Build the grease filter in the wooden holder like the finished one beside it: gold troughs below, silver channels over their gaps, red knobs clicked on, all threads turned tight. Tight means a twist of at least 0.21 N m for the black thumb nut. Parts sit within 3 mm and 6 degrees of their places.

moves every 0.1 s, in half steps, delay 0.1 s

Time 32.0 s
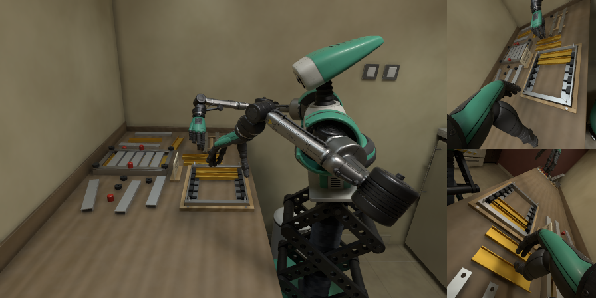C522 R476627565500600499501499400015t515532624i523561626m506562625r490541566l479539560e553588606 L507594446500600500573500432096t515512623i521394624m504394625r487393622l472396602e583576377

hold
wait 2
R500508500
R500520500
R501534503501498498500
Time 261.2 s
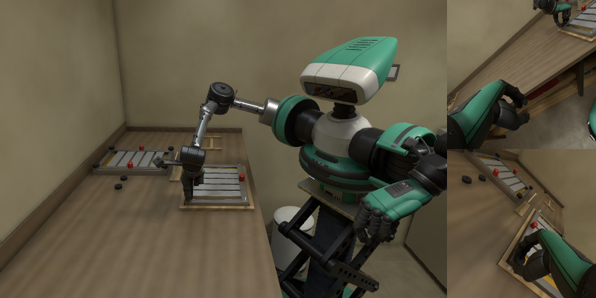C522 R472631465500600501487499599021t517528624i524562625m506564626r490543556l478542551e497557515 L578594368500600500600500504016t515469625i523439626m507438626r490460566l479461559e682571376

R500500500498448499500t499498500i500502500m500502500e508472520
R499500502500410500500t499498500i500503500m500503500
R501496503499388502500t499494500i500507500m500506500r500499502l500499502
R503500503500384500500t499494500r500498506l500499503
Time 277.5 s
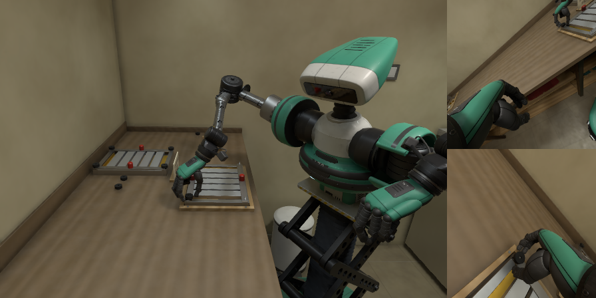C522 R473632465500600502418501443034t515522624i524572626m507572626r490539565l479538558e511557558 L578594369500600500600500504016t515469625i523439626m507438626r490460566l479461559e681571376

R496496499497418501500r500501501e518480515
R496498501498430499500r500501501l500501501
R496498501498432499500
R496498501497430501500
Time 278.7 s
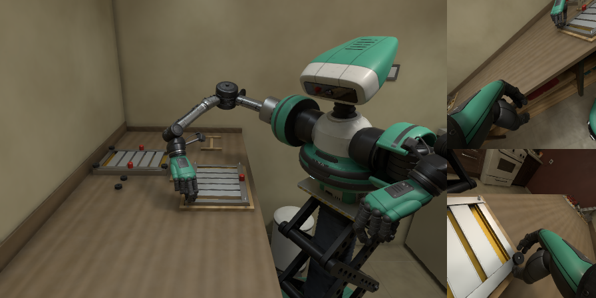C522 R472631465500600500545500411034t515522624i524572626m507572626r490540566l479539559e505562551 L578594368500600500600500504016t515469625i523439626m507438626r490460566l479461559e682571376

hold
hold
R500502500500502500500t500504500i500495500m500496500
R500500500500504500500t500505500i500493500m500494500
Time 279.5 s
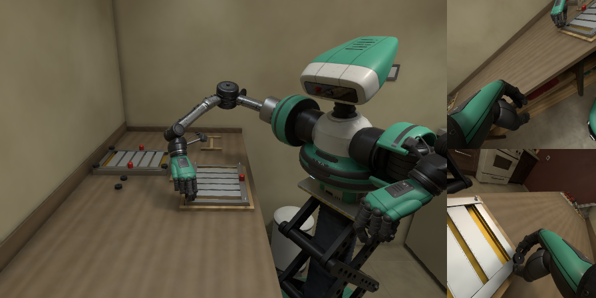C522 R472631465500600501523501403022t515527625i525563627m507564626r490540566l479539559e506561553 L578594368500600500600500504016t515469625i523439626m507438626r490460566l479461559e682571376

R501498503499592502500t501507498i499495498m499497498
R502500501497582501500t502514496i498492497m499494496r500500497l500500498
R500500500498574499500t502519494i498489496m499490495l501500497e521456507
R500498500498570499500
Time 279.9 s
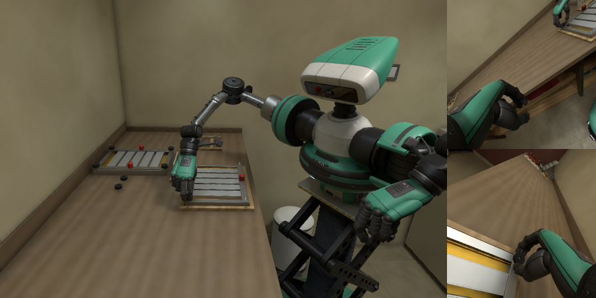C522 R472632465500600501472500404019t515529624i524562626m506564625r490540564l479539558e512556560 L578594368500600500600500504016t515469625i523439626m507438626r490460566l479461559e682571376

R500500500500568500500i498489497r500500497l501501497e510446482
R502500501500566500500e501480490
R502500501501572498500r500500497l500500498e491516497
R499500502500584500500r500500497l500500498e481526489
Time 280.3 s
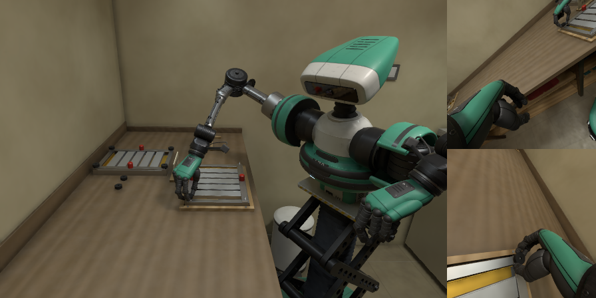C522 R472631465500600500431500428019t513529624i524562626m506565626r490540561l479540555e513551558 L578594368500600500600500504016t515469625i523439626m507438626r490460566l479461559e682571376

R499500502500580500500
R499498502499550502500r500501497l500501498
hold
R499500502
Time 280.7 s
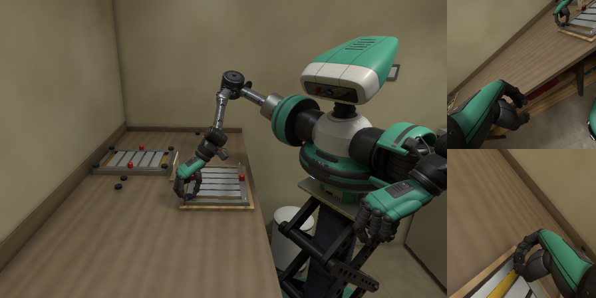C522 R472631465499600500409499458019t514529624i524562626m506564626r491541557l479540552e510551554 L578594368500600500600500504016t515469625i523439626m507438626r490460566l479461559e682571376

Rr499501499l500501499
R499500502501514498500t503523492i497487495m500487495
R497500501501550498500t503526491i497485494m500486494r499501499l500501499
R497500501503582499500t503527490r500501499
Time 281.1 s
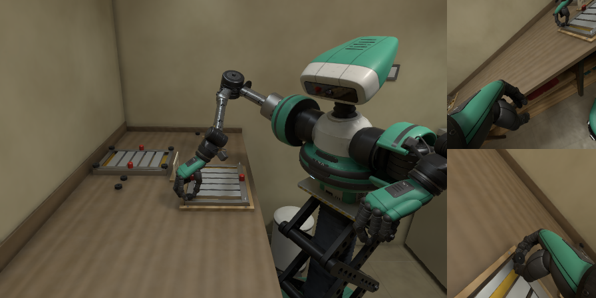C522 R472631465500600500402500479018t514529624i524561625m507563625r490542556l478542551e509550551 L578594368500600500600500504016t515469625i523439626m507438626r490460566l479461559e682571376

R497500501502596501500
R497500501500584500500
R497500501500550500500
hold
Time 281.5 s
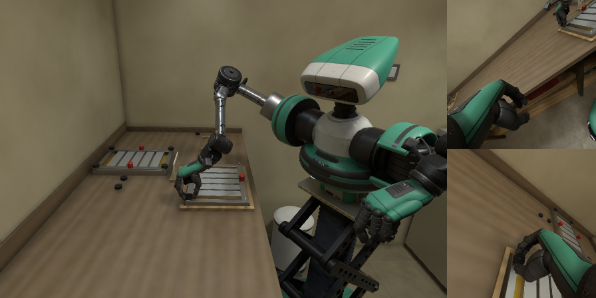C522 R472631465499600500403499526018t513529624i524560625m507564625r490542556l478542551e504545535 L578594368500600500600500504016t515469625i523439626m507438626r490460566l479461559e682571376

R499500502t506528489i497487495
hold
R499500502500514500500
R497500503500550500500e484518467
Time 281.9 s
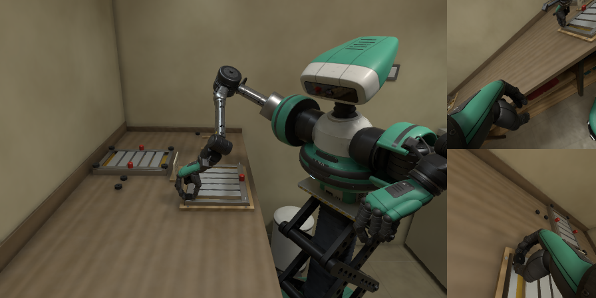C522 R472631465499600500405499530018t514529624i524561625m507563625r490542556l478542551e504545533 L578594368500600500600500504016t515469625i523439626m507438626r490460566l479461559e682571376

R495500502500580500500e477528445
R495500502500596500500
R497500503500584500500
R499500504500548500500
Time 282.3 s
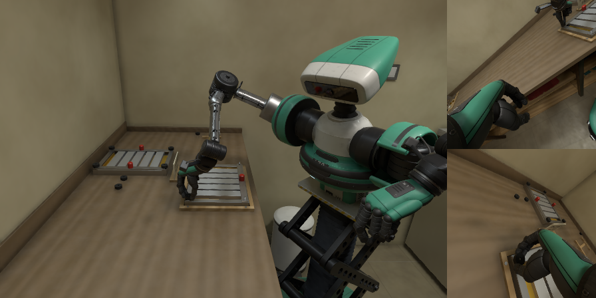C522 R471631465499600501437499578018t512529624i524560625m507564625r490542556l478542551e500549521 L578594368500600500600500504016t515469625i523439626m507438626r490460566l479461559e682571376

R499500504
Rt509528489
hold
R497500503500516500500
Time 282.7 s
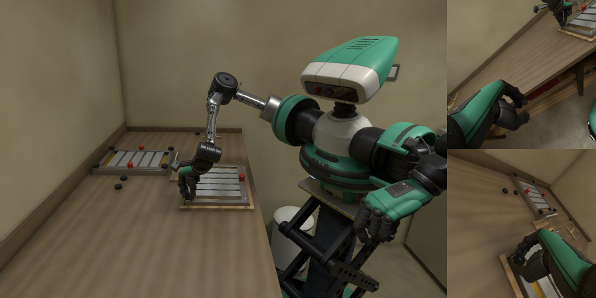C522 R471631465499600500443499582018t512529624i524560625m507564625r490542556l478542551e500549520 L578594368500600500600500504016t515469625i523439626m507438626r490460566l479461559e682571376

R497500503500554500500e491522476
R497500503500574500500e486538472
R497500503501550498500t510529489
hold
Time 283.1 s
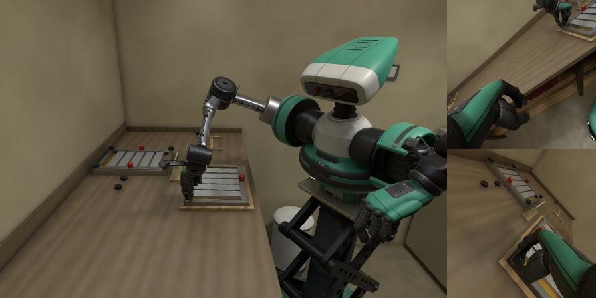C522 R471631465500600501476499597018t509529623i524559625m507564625r490542556l478542551e498554516 L578594368500600500600500504016t515469625i523439626m507438626r490460566l479461559e681572376

Rt514528490m498486494
R499500502497502501500
hold
hold
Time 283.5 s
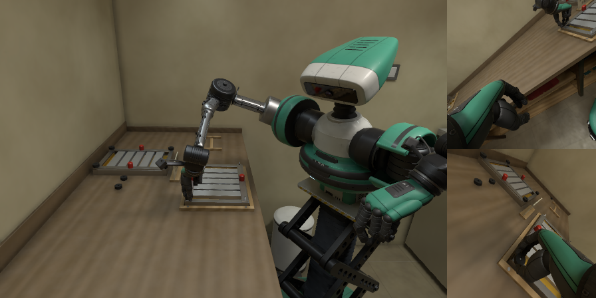C522 R471631465499600501477499597017t510529623i524559625m506563625r490542556l478542551e498554516 L578594368500600500600500504016t515469625i523439626m507438626r490460566l479461559e681571376

R499500504500498500500t509518495i498493498m500492497
R499500502500496500500t502503500i500499500m500499500
R499500502500494500500t500499500i500501500m500501500
R502500501500488500500t500499500i500501500m500502500
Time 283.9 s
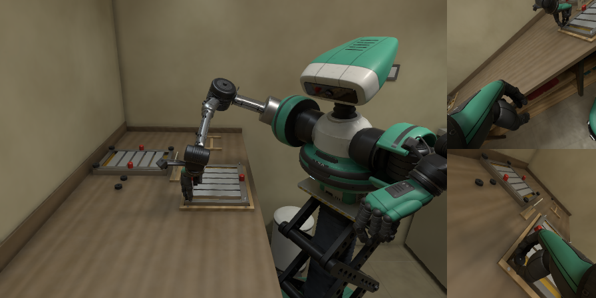C522 R471631465499600501474499597020t509527624i524560625m506565626r490542556l478542551e498554516 L578594368500600500600500504016t515469625i523439626m507438626r490460566l479461559e681571376

R504500501500450500500t501499500i500502500m500502500
R504500501500408500500t501498500i500503500m500503500e506486555
R504500501498386499500t502494500i500510500m500506500r500499502l500499502
R504498501498380499500t503495500r500499504l501498503
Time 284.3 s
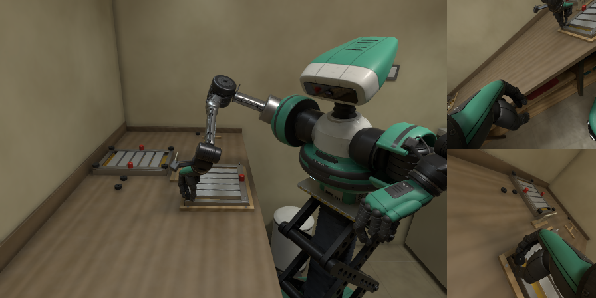C522 R472631465500600500422500562030t511523624i524567625m506569626r490542557l478541552e500551525 L578594368500600500600500504016t515469625i523439626m507438626r490460566l479461559e682571376

R502498501500380500500t504497500i499507500r500497505l501498505
R500498500500380500500t503500500r500499506l500499503
R501498498500380500500
R502498501499380502500r500501503l500500502e541550616
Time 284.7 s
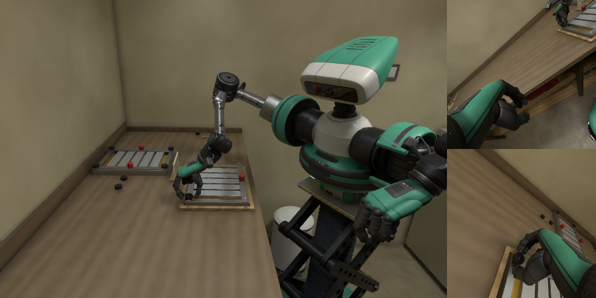C522 R472631465501600501400501492035t514521624i524571625m506572626r490540563l478540556e505553547 L578594368500600500600500504016t515469625i523439626m507438626r490460566l479461559e682571376

R502498501497390501500r500500502
R499498502497400501500r500500502
R498498499497408501500l500500502
R496498499498416499500r500500501
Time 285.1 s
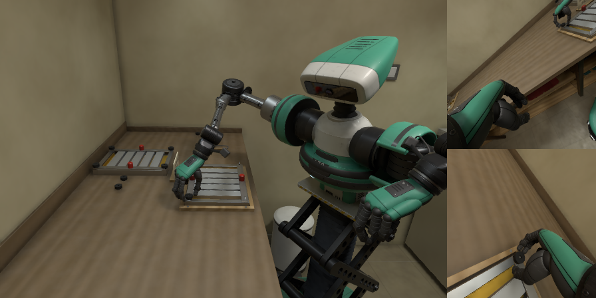C522 R472632466500600502431501427035t514522624i523571625m506572626r490540565l478540558e512561562 L578594368500600500600500504016t515469625i523439626m507438626r490460566l479461559e682571376

R496498499498422499500
R496496499497434501500l501500501
R498498499497462501500
hold
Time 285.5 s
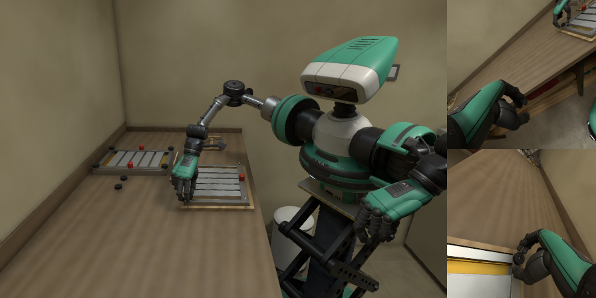C522 R472631465499600500469500405035t514522624i523571625m506572626r490540566l479539559e512562562 L578594368500600500600500504016t515469625i523439626m507438626r490460566l479461559e682571376

hold
hold
R499500502500502500500t501504500i500496500m500495499
R499500502500504500500
R500498500500506500500i500496500m501495499
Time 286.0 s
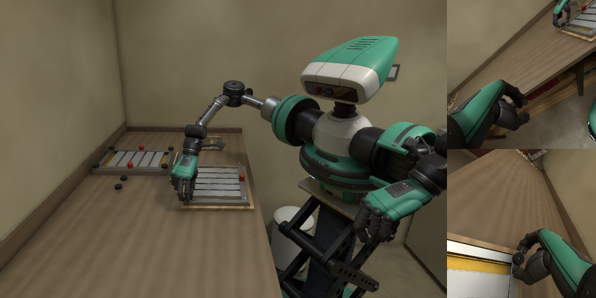C522 R472631465499600500469500405031t515523624i523569625m506569625r490540566l479540559e512562563 L578594368500600500600500504016t515469625i523439626m507438626r490460566l479461559e682571376

R500498500500510500500t500503500i500496500m501496500
R502500501501532498500t500503500i500496500m500496500
R502502501501556498500i500496500m500496500
R502500501502568501500t500503500i500501500m500501500
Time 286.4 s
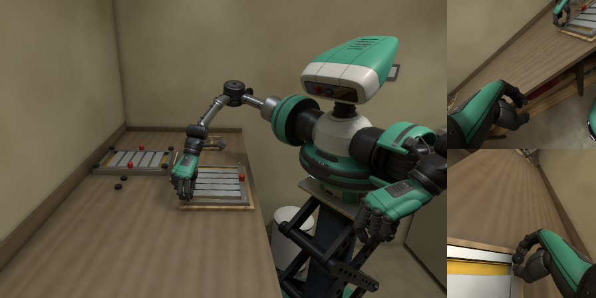C522 R472632465500600501449501414023t515527624i524565626m506564625r490540566l479540559e513561563 L578594368500600500600500504016t515469625i523439626m507438626r490460566l479461559e682571376

R500498500499566502500t500500501i500501500m500501500
R498498499497544501500t501509498i499495498m500495498r500500499l500500499
Rt502519494i499488497m499489496r500500497l500500497
R501498498500504500500t504528490i498485496m499486495
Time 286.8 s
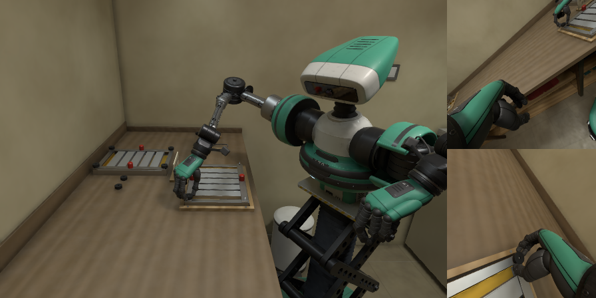C522 R472631466499600500425499434022t514528624i523564625m507564625r490540565l479540559e512558561 L578594368500600500600500504016t515469625i523439626m507438626r490460566l479461559e682571376

R501498498m499488495r500500497
Rt504523492i498488496m500489496r500500497l501501498
R500498500500506500500t505526491i498487496m500488496l501501498
R499500502501538498500t505527490m500488495r500500497l501501498
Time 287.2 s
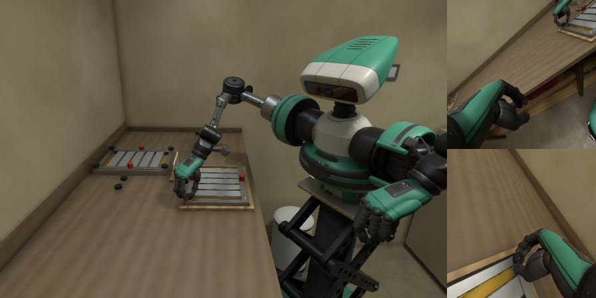C522 R472631465499600500424499435019t513529624i524563625m506563625r490540562l479540556e512558560 L578594368500600500600500504016t515469625i523439626m507438626r490460566l479461559e682571376

R499500502501574498500r500500497l500500498e476476452
R499502502503594499500m499487494l500500498
R499502504502594501500t508527490m498485494r500501497l500500498
R499500504500562500500
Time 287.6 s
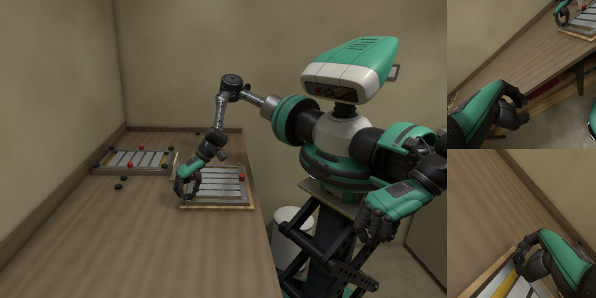C522 R472631465499600500401500487017t508530623i525561625m507564625r490540558l479541553e506552548 L578594368500600500600500504016t515469625i523439626m507438626r490460566l479461559e682571376

R498500506500526500500t514526491l500501498
hold
Rt515526490m500486493r499501499
R498500506501506498500
